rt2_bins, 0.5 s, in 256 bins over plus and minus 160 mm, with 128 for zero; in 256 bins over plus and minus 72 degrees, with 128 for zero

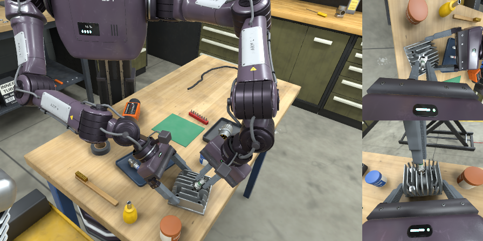R 524 248 33, 28 69 -67, 93 -38 0, 99. L 547 304 76, -16 -39 -91, -64 -66 40, 17. Base. Camera 968 176 588, -79 10 -60, 8 99 7

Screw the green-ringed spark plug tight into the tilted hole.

0 128 128 128 128 128 128 49 128 128 128 160 155 227 216 128 128 128
